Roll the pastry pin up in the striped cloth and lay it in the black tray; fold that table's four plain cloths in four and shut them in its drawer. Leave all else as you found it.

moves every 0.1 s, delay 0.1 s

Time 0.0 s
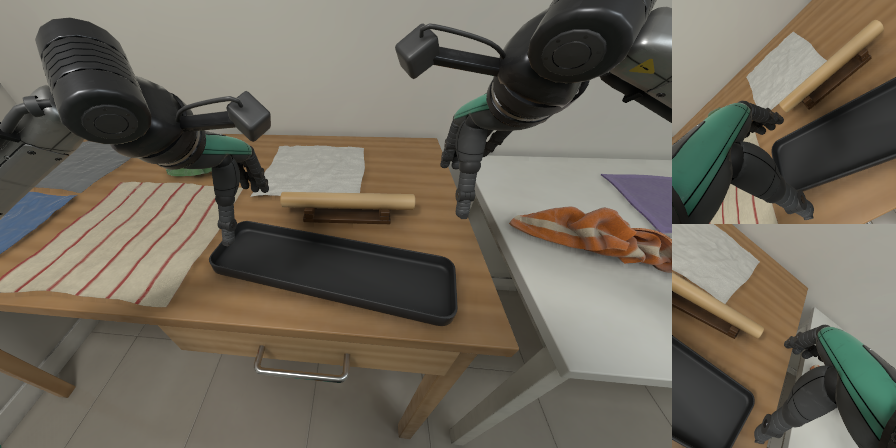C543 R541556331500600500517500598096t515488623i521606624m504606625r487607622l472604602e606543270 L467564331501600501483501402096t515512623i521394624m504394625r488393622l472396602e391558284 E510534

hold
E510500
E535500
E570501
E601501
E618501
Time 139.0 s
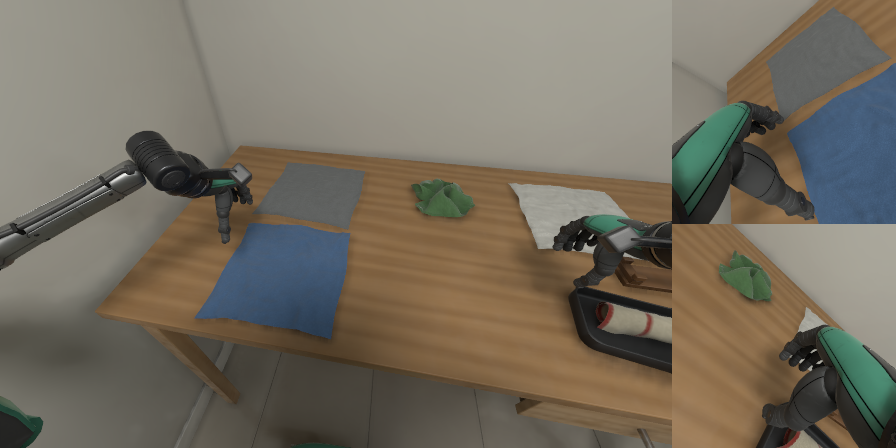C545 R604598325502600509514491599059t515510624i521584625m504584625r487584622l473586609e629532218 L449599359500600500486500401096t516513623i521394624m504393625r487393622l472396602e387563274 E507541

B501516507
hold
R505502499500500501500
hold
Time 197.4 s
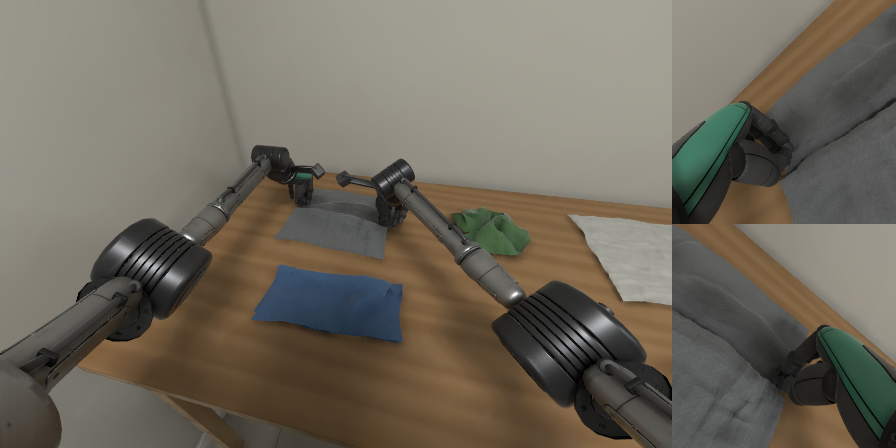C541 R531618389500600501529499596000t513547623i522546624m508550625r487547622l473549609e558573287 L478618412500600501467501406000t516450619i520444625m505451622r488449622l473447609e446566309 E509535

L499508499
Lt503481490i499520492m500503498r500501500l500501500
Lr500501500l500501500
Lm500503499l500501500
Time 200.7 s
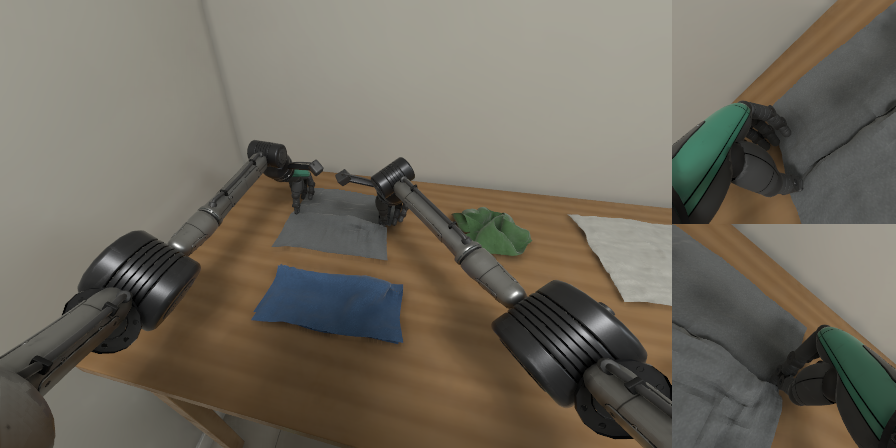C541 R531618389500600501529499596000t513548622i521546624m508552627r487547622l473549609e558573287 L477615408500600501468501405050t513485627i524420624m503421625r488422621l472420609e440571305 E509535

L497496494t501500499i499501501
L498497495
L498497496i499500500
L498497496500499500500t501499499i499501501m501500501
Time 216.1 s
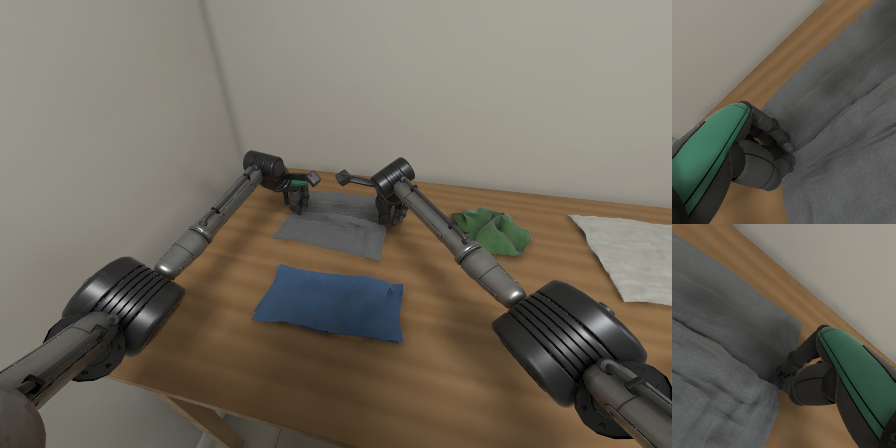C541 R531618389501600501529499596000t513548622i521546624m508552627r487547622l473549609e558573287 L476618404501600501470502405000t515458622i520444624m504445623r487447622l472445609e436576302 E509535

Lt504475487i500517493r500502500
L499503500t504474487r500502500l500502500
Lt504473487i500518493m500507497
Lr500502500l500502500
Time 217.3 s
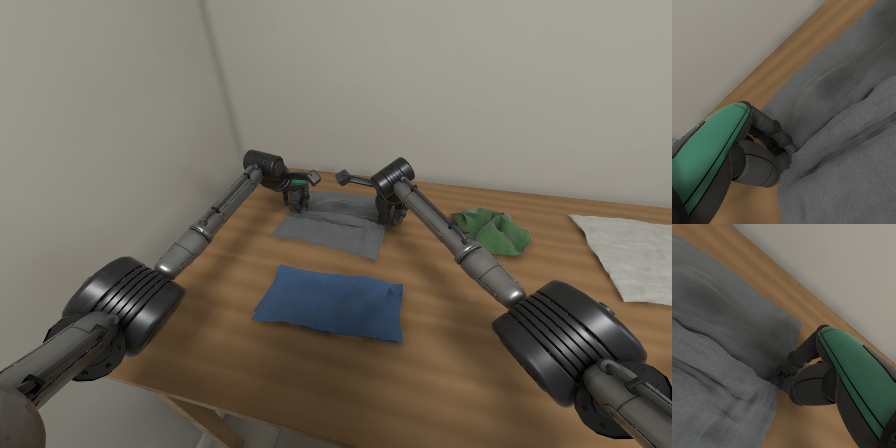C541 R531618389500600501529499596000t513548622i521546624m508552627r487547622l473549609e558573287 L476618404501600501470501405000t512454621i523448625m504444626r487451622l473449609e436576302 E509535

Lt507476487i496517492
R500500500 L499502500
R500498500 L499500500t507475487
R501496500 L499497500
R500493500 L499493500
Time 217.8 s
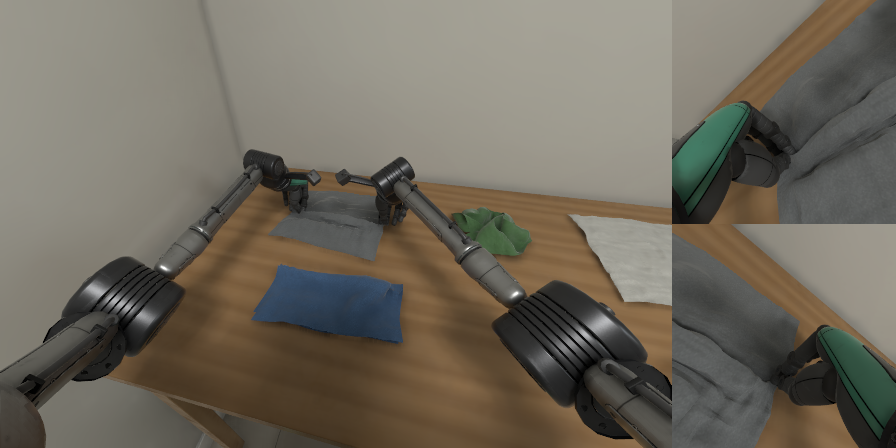C541 R531617389500600501529499596000t513548622i521546624m508552628r487547622l473549609e558573286 L476617403500600501470501405000t511454621i520448625m503444626r487452622l473450609e436576302 E509535

R500490500 L500489500i499518491m501513494
R500488500 L500487499r500501500
R500488500 L500487500l500501500
R500489500t503502500i499500500m496496497r500504500l500504500 L500488500i497518492
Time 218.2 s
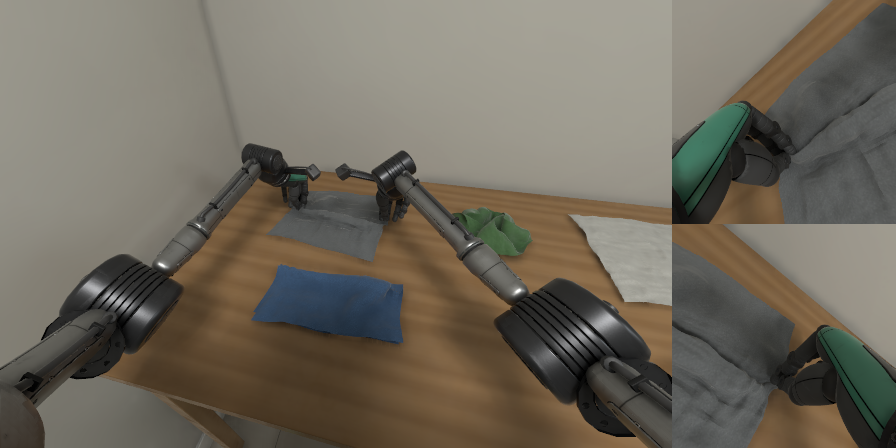C541 R531613389500600501529499596000t513548622i521546624m508553628r487547622l473549609e559571287 L476613403500600501469501405000t511453621i523449625m502444626r487453622l473450609e435575302 E509535

R500490500 L500489500
R500492500t502499500i500501500m497497497 L500492500
R500494500t503501499 L500494500t508475486
R500496500t502499500i501500500 L500496499t508474486
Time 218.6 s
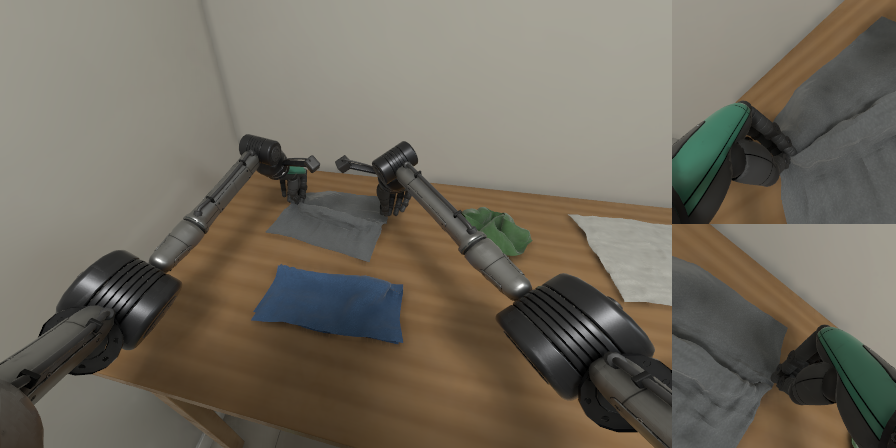C541 R531609389500600501529499596000t512547623i521548625m504553627r487551622l473553609e559570287 L476609403500600501470501405000t511454621i521449625m502445626r487453622l473451609e435574303 E509535

Rt502497500i501503501m500499499
L500499500
Rt501498500
Rt501500500i501502501
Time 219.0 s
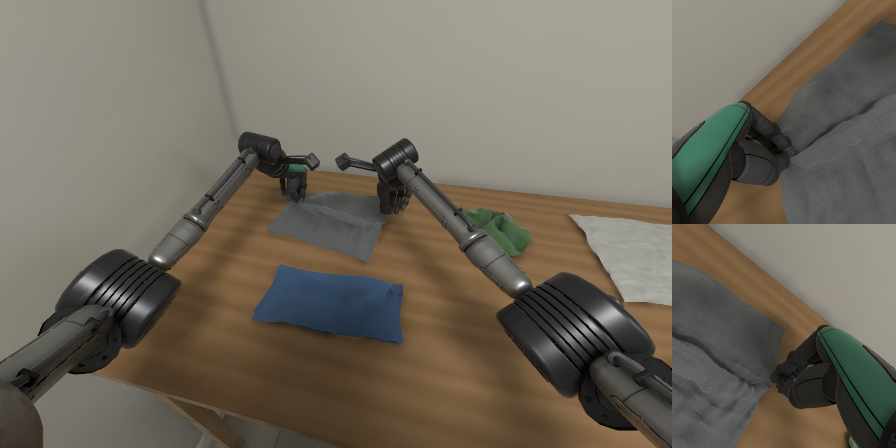C541 R531609389500600501529499596000t512545622i522548625m504552626r487551622l472553609e559570288 L476608403500600501470501405000t511453621i521449625m502445626r487453622l473451609e435574303 E509535

Rt501500500
Rt501498500i501503501r500501500l500501500
R500499499t501488502i502510502m499508501r500509501l499508501
R499499499t500474503i502523503m499518502r500521501l498520501
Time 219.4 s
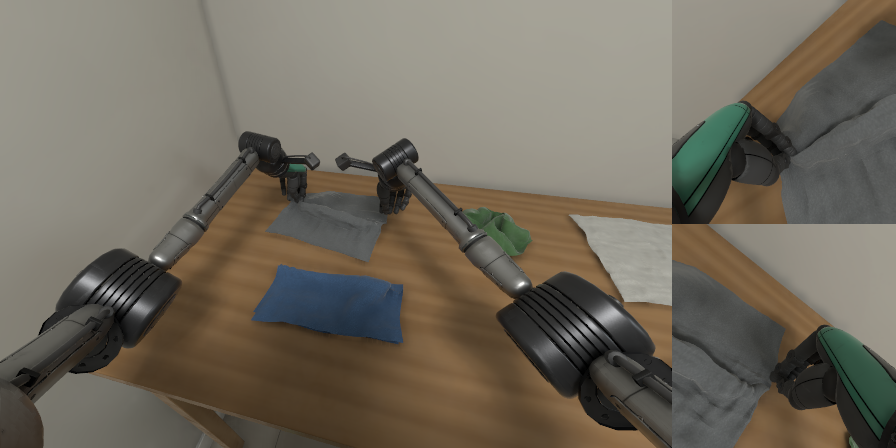C541 R531609389500600501529499596000t512546621i523550626m504553626r487552622l472554609e559570287 L476608403500600501469501405000t511453621i521449625m502445626r487453622l473451609e435574303 E509535

R499500498t500470502i502528501m500527501r500525500l500525500
R498500498t501478500i500520500m501519499r501516499
R497500498t501489499i498511498m501510498r500510499l501510499
R496500498t501497500i497504499l501504499
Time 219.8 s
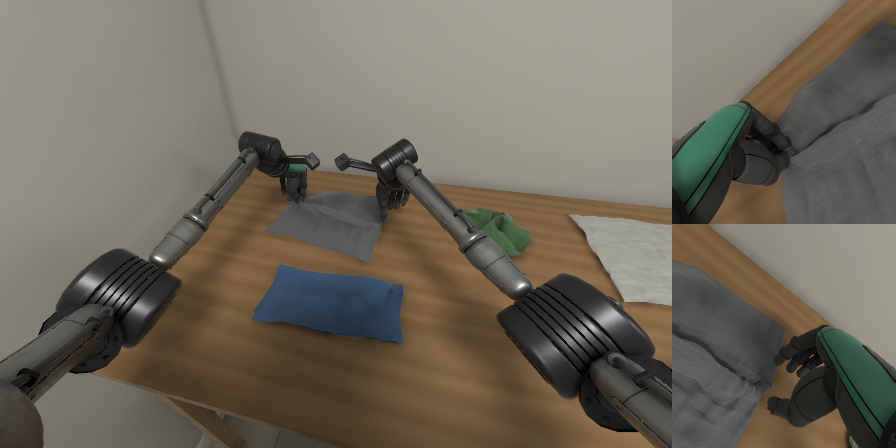C541 R531609389500600501529499596048t513515624i525578627m503579627r488576622l472579610e559571287 L476608403500600501469501405000t511453621i521449625m502445626r487453622l473451609e435574303 E509535

R496500497499501500500
R497500497t501500500i499500499
R497500498
R497500498t501501500i499499499m500499499
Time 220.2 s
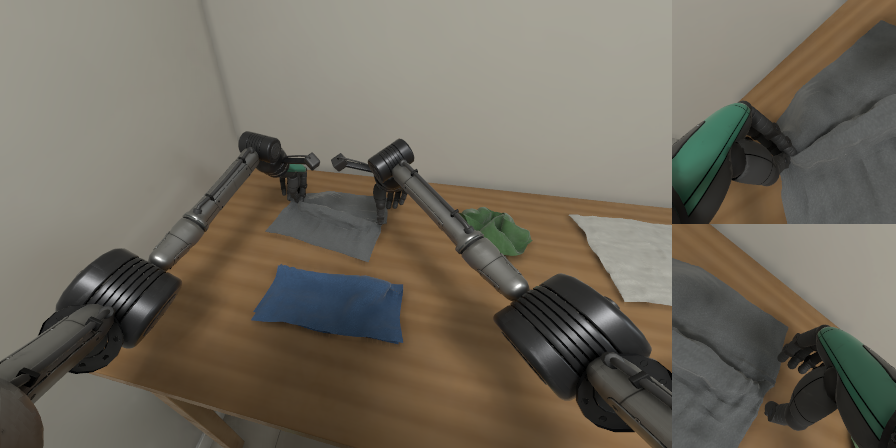C541 R529609388500600500530500595051t514514624i522580626m504580626r487580622l473582609e558571287 L476608403500600501469501405000t511453621i521449625m502445626r487453622l473451609e435574303 E509535

R497500498500500501500
R497500498
hold
R499499499
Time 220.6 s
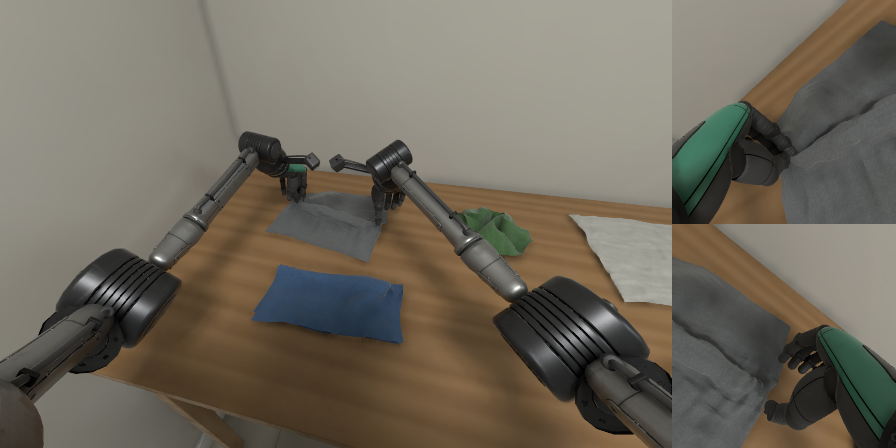C541 R528609387500600500530500595050t514514624i521579625m504579625r487580622l473582609e558572287 L476608403500600501469501405000t511453621i521449625m502445626r487453622l473451609e435574303 E509535

hold
hold
R500501500500499500500
R499502501500498500500
R499503502500497500500
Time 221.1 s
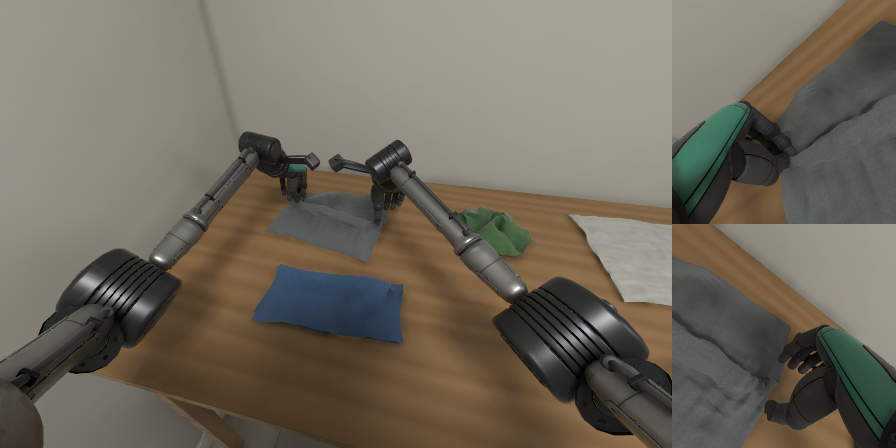C541 R528609387500600500529500596050t514514624i521579625m504579625r487580622l473582609e558572287 L476608403500600501469501405000t511453621i521449625m502445626r487453622l473451609e435574303 E509535

R498503502500496500500
R498504502500495500500
R498505503501494499500
R498507503501494499500
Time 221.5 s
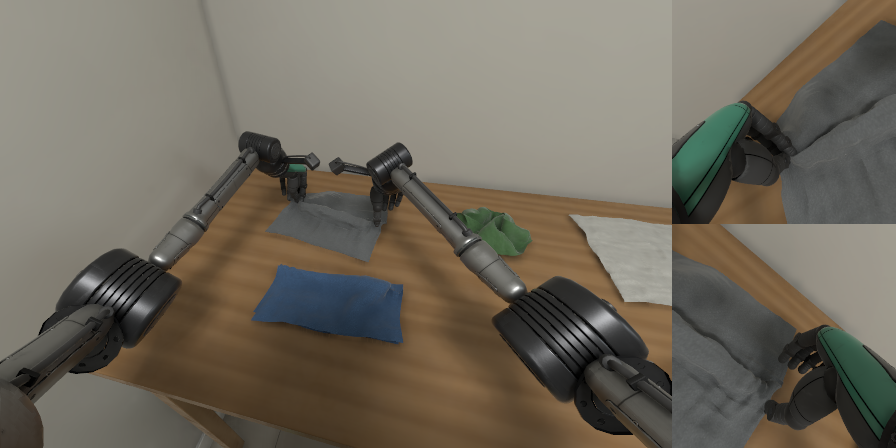C541 R527611388500600500523500597050t514514624i521579625m504579625r487580622l473582609e558572287 L476608403500600501469501405000t511453621i521449625m502445626r487453622l473451609e435574303 E509535

R498508502500494500500
R499509501
R500510501
R499508500
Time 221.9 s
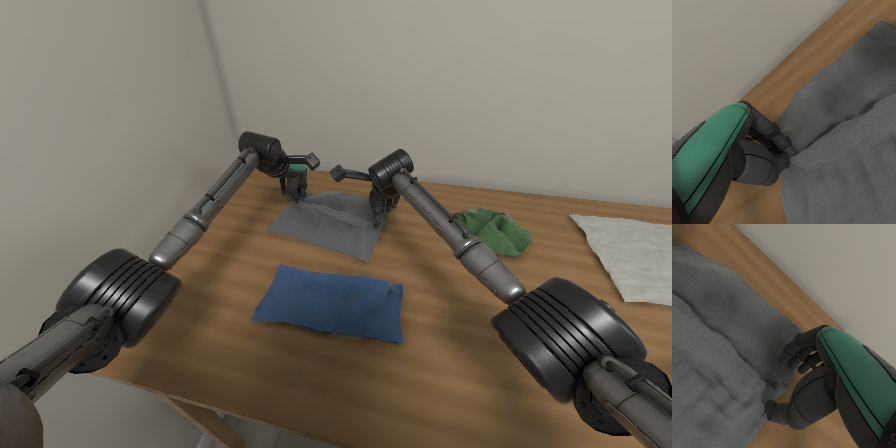C541 R527615389500600500517500599050t514514624i521579625m504579625r487580622l473582609e557572287 L476608403500600501469501405000t511453621i521449625m502445626r487453622l473451609e435574303 E509535

R499506500e503499500
Re504498501
hold
hold
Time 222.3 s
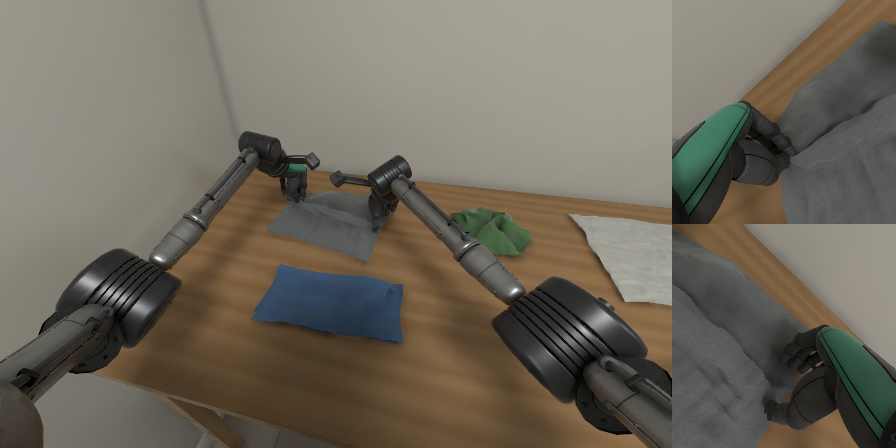C541 R526617389500600500517500599050t514514624i521579625m504579625r487580622l473582609e558571287 L476608403500600501469501405000t511453621i521449625m502445626r487453622l473451609e435574303 E509535

hold
R501501499
R501502499
R500503500
R500503500
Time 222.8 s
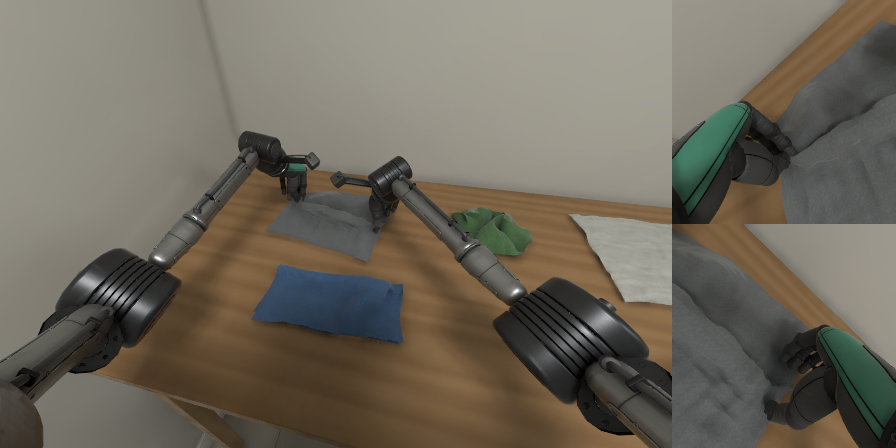C541 R526617389500600500517500599050t514514624i521579625m504579625r487580622l473582609e558572287 L476608403500600501469501405000t511453621i521449625m502445626r487453622l473451609e435574303 E509535

R500503500
R500503500
R500504499
hold
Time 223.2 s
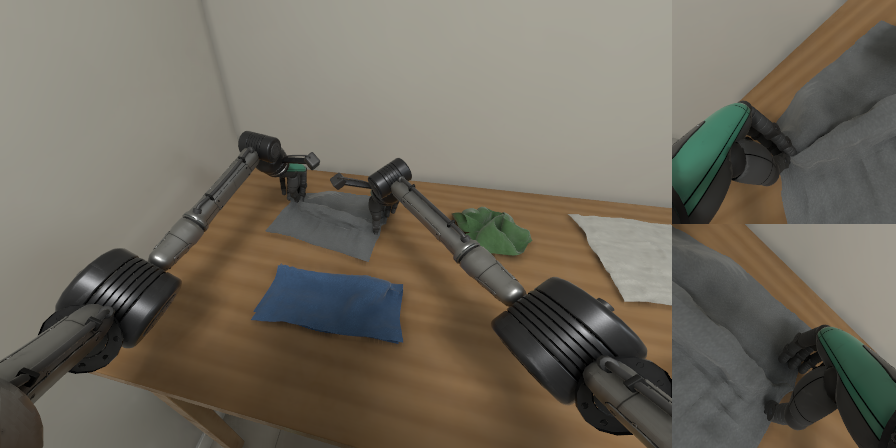C541 R526618389500600500517500599049t514514624i521579625m504579625r487580622l473582609e558572287 L476608403500600501469501405000t511453621i521449625m502445626r487453622l473451609e435574303 E509535

Rt501500501m500501501
R500504500i500501500
Rm501501501
hold
Rt502499500
Ri500499500m500501500
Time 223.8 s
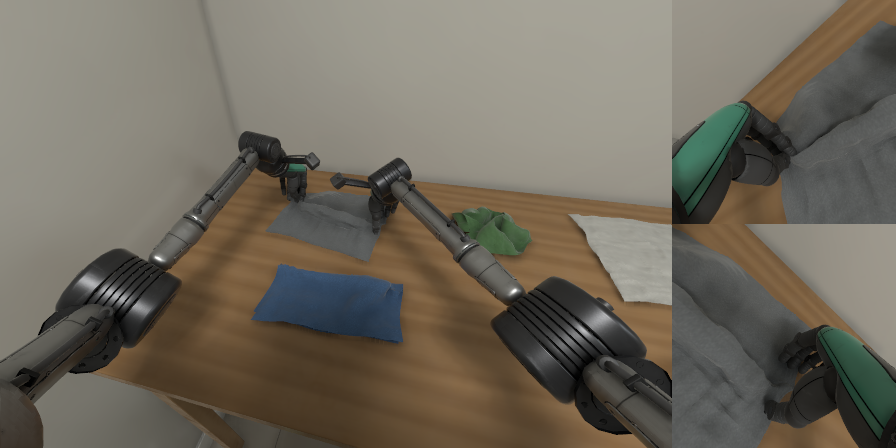C541 R526618389500600500517500599050t514514624i521579625m504579625r487580622l473582609e558572287 L476608403500600501469501405000t511453621i521449625m502445626r487453622l473451609e435574303 E509535

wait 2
Rt501505500i500495500m500495500r500494500l500494500
Rt501511500i500490500m500489500r500489500l500489500
Rt501512500i500488500m500488500r500488500l500488500
Rt501512500i500493500m500495500r500495500l500495500
Rt500504500i500495500m500495500r500495500l500496500
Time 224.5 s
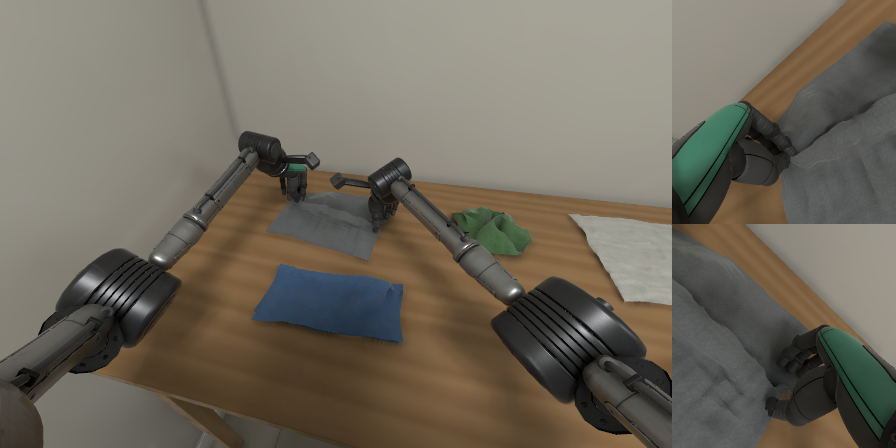C541 R526618389500600500517500599032t515522625i521568625m504568625r487569622l473570609e558572287 L476608403500600501469501405000t511453621i521449625m502445626r487453622l473451609e435574304 E509535

Rt500504500
Ri500501500m499500500l500497500
Rt502514497i500494499m500498499r500495500l500495500
R501504500t503526492i499487496m500494498r500495500l500495500
